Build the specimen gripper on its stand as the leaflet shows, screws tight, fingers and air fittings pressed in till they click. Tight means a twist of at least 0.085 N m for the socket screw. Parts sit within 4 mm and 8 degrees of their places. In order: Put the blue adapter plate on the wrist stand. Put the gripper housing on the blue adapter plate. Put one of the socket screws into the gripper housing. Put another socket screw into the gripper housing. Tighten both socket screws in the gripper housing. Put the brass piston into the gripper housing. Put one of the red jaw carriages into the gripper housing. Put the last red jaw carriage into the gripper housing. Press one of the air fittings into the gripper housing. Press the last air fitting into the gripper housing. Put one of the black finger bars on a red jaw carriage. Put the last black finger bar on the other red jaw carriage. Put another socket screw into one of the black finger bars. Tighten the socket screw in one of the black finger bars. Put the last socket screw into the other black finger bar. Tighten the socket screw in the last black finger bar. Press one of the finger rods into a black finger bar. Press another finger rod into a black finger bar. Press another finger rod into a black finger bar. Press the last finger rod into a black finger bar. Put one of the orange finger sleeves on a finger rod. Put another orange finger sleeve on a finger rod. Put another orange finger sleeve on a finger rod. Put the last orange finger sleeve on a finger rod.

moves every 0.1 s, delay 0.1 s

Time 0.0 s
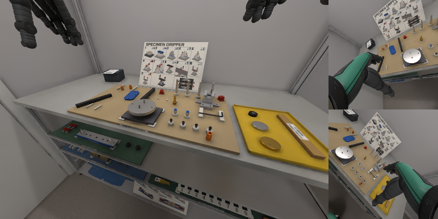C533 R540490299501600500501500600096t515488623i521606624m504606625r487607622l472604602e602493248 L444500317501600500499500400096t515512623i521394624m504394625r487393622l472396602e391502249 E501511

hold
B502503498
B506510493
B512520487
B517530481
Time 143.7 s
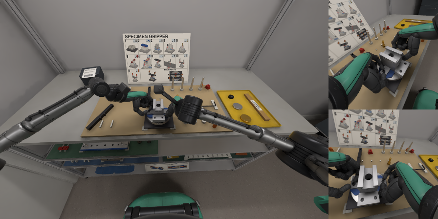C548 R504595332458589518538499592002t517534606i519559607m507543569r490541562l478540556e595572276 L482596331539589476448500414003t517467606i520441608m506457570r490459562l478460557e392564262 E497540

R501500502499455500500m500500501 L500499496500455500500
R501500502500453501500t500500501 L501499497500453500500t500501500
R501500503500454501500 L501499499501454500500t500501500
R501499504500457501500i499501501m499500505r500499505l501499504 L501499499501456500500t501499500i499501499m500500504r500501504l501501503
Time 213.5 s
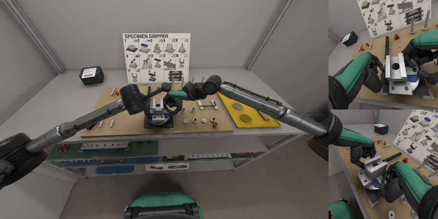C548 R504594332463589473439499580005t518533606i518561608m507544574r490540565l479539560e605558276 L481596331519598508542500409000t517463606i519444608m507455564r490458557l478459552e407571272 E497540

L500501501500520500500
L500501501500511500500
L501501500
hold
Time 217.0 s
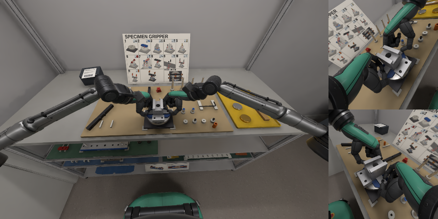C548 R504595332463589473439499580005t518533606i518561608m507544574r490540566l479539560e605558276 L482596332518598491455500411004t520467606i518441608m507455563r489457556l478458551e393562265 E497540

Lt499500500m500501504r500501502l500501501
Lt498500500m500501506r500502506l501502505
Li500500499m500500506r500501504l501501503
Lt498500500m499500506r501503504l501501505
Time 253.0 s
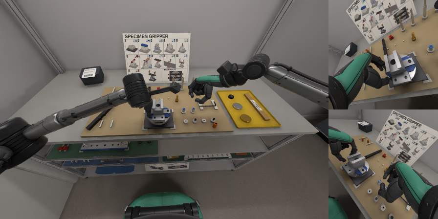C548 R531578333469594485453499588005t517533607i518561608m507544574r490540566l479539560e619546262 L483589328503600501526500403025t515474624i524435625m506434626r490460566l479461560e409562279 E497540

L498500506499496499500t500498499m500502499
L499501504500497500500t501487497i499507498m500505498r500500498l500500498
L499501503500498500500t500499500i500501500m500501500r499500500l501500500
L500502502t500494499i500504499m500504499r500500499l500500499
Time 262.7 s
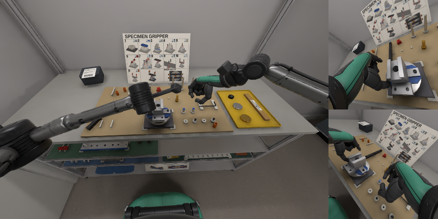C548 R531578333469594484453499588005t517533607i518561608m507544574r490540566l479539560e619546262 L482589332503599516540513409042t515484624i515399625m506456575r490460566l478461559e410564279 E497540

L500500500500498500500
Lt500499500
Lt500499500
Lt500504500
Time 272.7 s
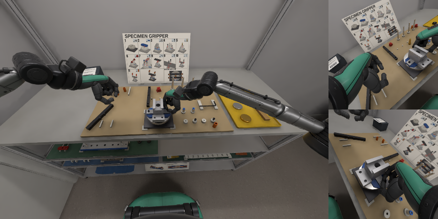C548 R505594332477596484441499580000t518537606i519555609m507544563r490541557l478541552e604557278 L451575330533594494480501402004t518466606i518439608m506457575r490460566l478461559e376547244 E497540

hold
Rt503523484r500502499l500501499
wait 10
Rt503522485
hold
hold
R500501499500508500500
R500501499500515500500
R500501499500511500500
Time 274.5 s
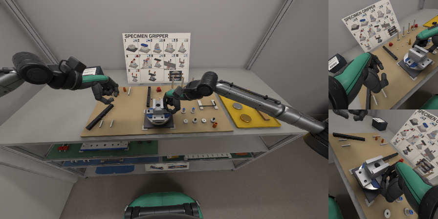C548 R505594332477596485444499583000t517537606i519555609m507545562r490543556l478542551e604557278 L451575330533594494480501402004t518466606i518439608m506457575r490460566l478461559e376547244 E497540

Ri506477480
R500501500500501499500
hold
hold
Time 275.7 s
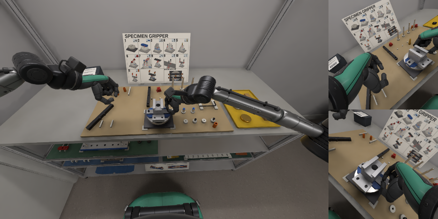C548 R505594332474596491465499594000t516537606i518556609m507545562r490543556l478542551e603559277 L451575330533594494480501402004t518466606i518439608m506457575r490460566l478461559e376547244 E497540

R500501500500510500500e498499502
R501501499500518500500t505522486i506477479
R501501500500514500500
hold
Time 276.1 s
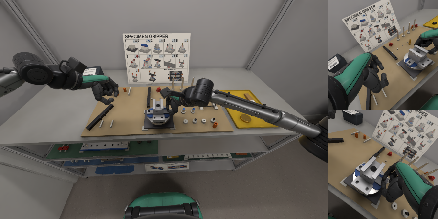C548 R505594332473596496480499598000t516537606i519556609m507545562r490543556l478542551e603559278 L451575330533594494480501402004t518466606i518439608m506457575r490460566l478461559e377547244 E497540

hold
R500501500500511499500
R501501499500520499500
R500501499500515500500
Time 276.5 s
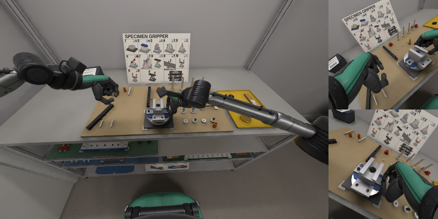C548 R505594332473596499492499600000t515537606i519556609m507545562r490543556l478542551e601560279 L451575330533594494480501402004t518466606i518439608m506457575r490460566l478461559e376547244 E497540

R500501500500506500500
hold
hold
hold
R500501500499511500500
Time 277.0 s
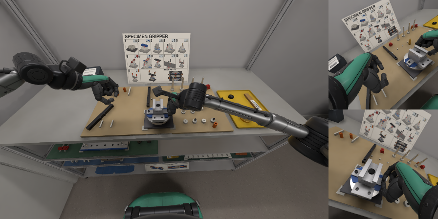C548 R505594332472596501501499600000t515537606i519556609m507545562r490543556l478542551e599562280 L451575330533594494480501402004t518466606i518439608m506457575r490460566l478461559e376547244 E497540

R500501499500520500500
R500501499500515499500
Rt507522487i506477478
hold
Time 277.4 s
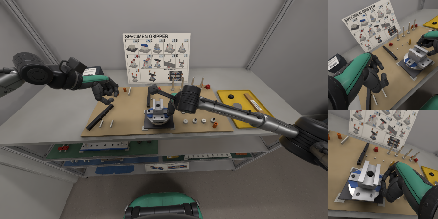C548 R505594332473596506520499598000t515537606i519555608m507545562r490543556l478542551e595564282 L451575330533594494480501402004t518466606i518439608m506457575r490460566l478461559e377547244 E497540

R499501500500500500500
hold
hold
R498502499500511500500
R498502498500521500500e480506510
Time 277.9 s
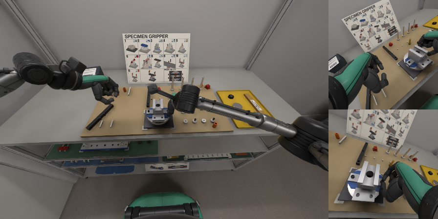C548 R505594332473596506521499598000t516536606i519555608m507545562r490543556l478542551e594564282 L451575330533594494480501402004t518466606i518439608m506457575r490460566l478461559e376547244 E497540

R498502499500516500500i506479480
hold
hold
R498502500500505499500
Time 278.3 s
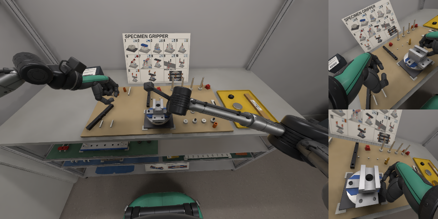C548 R506594332475596512540499592000t516536606i519554608m507545562r490543556l478542551e590565284 L451575330533594494480501402004t518466606i518439608m506457575r490460566l478461559e377547244 E497540

R498502499500510499500
R498502499500508500500
hold
R498502500
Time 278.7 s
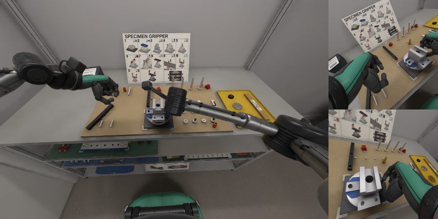C548 R506594332476596514549499587000t515536606i519554607m507545562r490543556l478542551e586566285 L451575330533594494480501402004t518466606i518439608m506457575r490460566l478461559e376547244 E497540

hold
hold
R497502499499497500500t506518490i504483486
R497501499499495500500t502506497i501493496
R497501499500496500500t500499500i500501500
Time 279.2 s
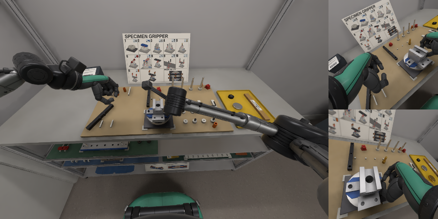C548 R506594332476596514548499588000t515536606i519554607m507545562r490543556l478542551e587566285 L451575330533594494480501402004t518466606i518439608m506457575r490460566l478461559e376547244 E497540

Rt500498500
Rt500497500i500502500
Rt500496500i500502500
Ri500503500
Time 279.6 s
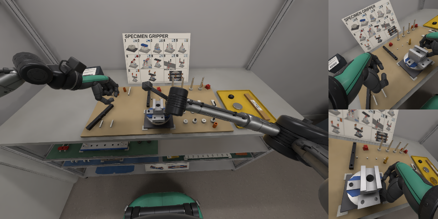C548 R505594332476596513545499589001t515535606i519557607m507545562r490543556l478542551e587566285 L451575330533594494480501402004t518466606i518439608m506457575r490460566l478461559e376547244 E497540

Rt500499500
R499500499500499500500 L501501500
R499498500500494500500t500500501 L508504500499495501500
R500495500500488500500i499499500 L516508499499489501500
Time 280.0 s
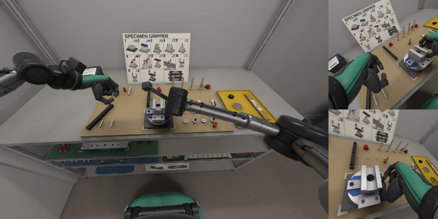C548 R505595332476596513545500589003t515534606i519559608m507545562r490543556l478542551e587566285 L451575330533594494480501402004t518466606i518439608m506457575r490460566l478461559e376547244 E497540

R504489501500482500500t501499501i499500500m500500501r500499501l500500501 L527512500500482502500
R509484501501476501500i500501500m500499505r500498504l500498503 L534517500500477503500
R520476503501473504500t502500500i500502500m500498507l501497504e543477478 L540519500500473503500
R532469504500473506500m500498508r500499506l501499503e549470470 L543519501500472502500
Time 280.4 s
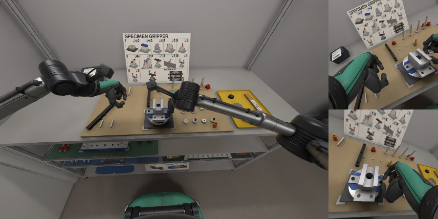C548 R506591331473596506520499598004t516533607i518559608m507545564r490542557l478542552e596563282 L461581330532595500504499400004t518466606i518439608m506457575r490460566l478461559e382553253 E497540

R540468504499473505500m499500506l501498503 L543519501500472502500
R543473505500473503500m499501504r500500502l501498503 L539519500500474503500
R543476506500474502500m500500502r500500502l501499503 L527517500500482503500
R541480506500477501500m500500502r500500502 L514514500500490502500
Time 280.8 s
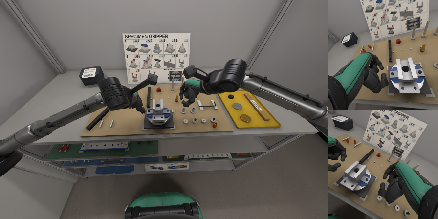C548 R521579333468594494480500598004t517533607i518561608m506543572r490541563l479538556e614551269 L478590331526596511543499410004t518466606i518439608m506457575r490460566l478461559e400566270 E497540

R532484505500482501500r500500502 L505509499
R521489503500488501500r500500502l500500501 L501503499500499500500
R511495501500494501500l500500501
Rr500499501
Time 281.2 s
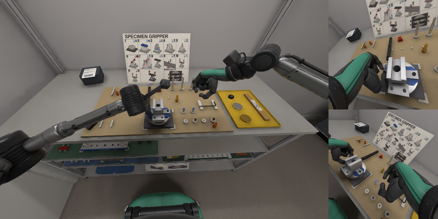C548 R535572334469594486454499589004t517533607i518561608m506543574r490541565l479538558e620545261 L482594331523596514551500414004t518466606i518439608m506457575r490460566l478461559e406569273 E497540

Rl500501501 L500500500
hold
L500500500
R500499500 L500501500
L500503500
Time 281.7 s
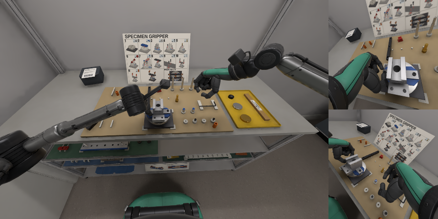C548 R536571334469594485453498588004t517533607i518561608m506543574r490540566l479539560e620545260 L482594331523596514551500414004t518466606i518439608m506457575r490460566l478461559e406569273 E497540

L500505500
R500500500 L500505500
L500504499
L500503500t500498500i500503500
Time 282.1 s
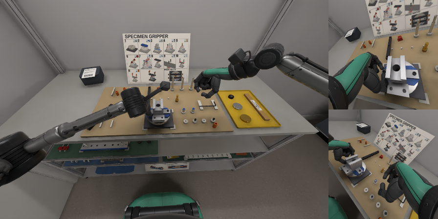C548 R536571335469594485453498588004t517533607i518561608m506543574r490540566l479539560e620545261 L482596331523596514551500414004t518466606i518439608m506457575r490460566l478461559e406570272 E497540

L499501501t500495500i501505500
Li501505500
L499499501i501505500
Lt500503500i500501499
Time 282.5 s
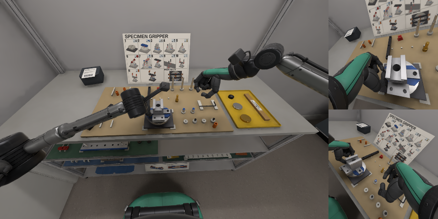C548 R536571335469594485453498588004t517533607i518561608m506543574r490540566l479539560e620545261 L482596331523596514551500414000t518463606i519443608m506457575r490460566l478461559e406570272 E497540

Lt501496497i501506496m500500498r500500498l501500499
Lt500498498i500503498m500500497l501500498
Lt500497498i500503499r500500498
Lt500496499m500500498
Lt501495498i501504498r500499498l500500499
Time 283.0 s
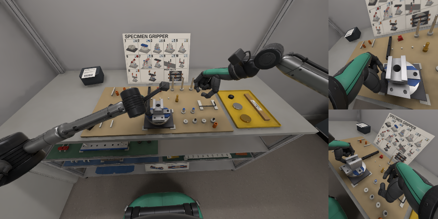C548 R536571335469594485453498588004t517533607i518561608m506543574r490540566l479539560e620545261 L481596331523596514551500414000t517464606i519445608m506456572r490460564l479460557e406570272 E497540

L500501500i501505498m500500499
Lt501494497i501506497m500500499
hold
Lt501493496i501507496m500500499r500500499l500500499
hold
Lt501491496i502508496m500500499
hold
Lt501490495i501509495m500500499r500500499
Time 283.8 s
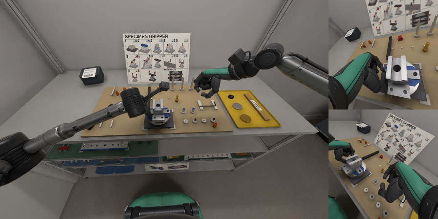C548 R536571335469594485453498588004t517533607i518561608m506543574r490540566l479539560e620545261 L481596331523596514551500414000t518464606i519445608m506456570r490459562l478460556e406570272 E497540

hold
Lt501489494i502511494m500500499l501499499
hold
Lt502488493i503512493m500500499r500499499
hold
Lt502486492i503513492m500500499l500500499
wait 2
Lt502485491i503514491m500500499r500500499
hold
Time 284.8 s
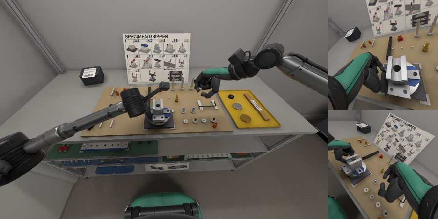C548 R536571335469594485453498588004t517533607i518561608m506543574r490540566l479539560e620545261 L481596332523596514551500414000t518464606i519445608m506456567r490459559l479460554e406570272 E497540

Lt502484490i503515490l500500499
hold
Lt502483489i503516489m500499499r499499499
hold
Lt502481488i503517488
hold
Li504518487m500500499r500500499l500499499
Lt503480487
Li504519486m500500499
Lt503479486m500500499
hold
Lt503478485i505520485r500499499
hold
Lt503477484i505521484m500500499l500500499
hold
Li505522483r500500499
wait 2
L501502500500506500500
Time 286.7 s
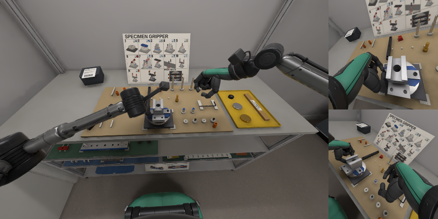C548 R536571335469594485453498588004t517533607i518561608m506543574r490540566l479539560e620545261 L481596332523596514551500414000t518463606i519445608m507455563r490457556l478459551e406570272 E497540

L501502500500511500500
L501502500500508500500
hold
L501502500
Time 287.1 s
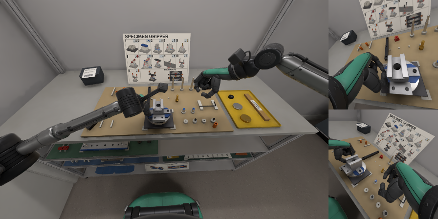C548 R536571335469594485453498588004t517533607i518561608m506543574r490540566l479539560e620545261 L482596332525596512542500409000t518463606i519445608m507455563r490457556l478459551e403569271 E497540

hold
hold
L501502501499507500500e493495498
L501502501499513500500
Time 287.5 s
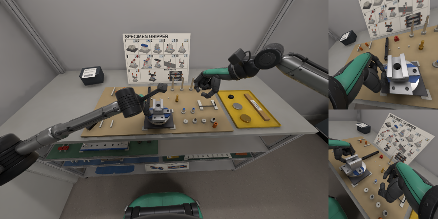C548 R536571335469594485453498588004t517533607i518561608m506543574r490540566l479539560e620545261 L481596332525596511541500409000t518463606i519445608m507455563r490457556l478459551e403569271 E497540

L501502501500510500500t503476483
hold
hold
L501502501500507500500
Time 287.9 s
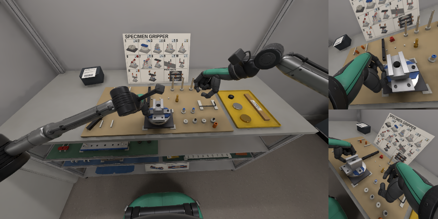C548 R536571335469594485453498588004t517533607i518561608m506543574r490540566l479539560e620545261 L481596332526596508531500405000t519463606i519445608m507455563r490457556l478459551e400567269 E497540

L501502501500513500500
L501502501500510500500
hold
hold
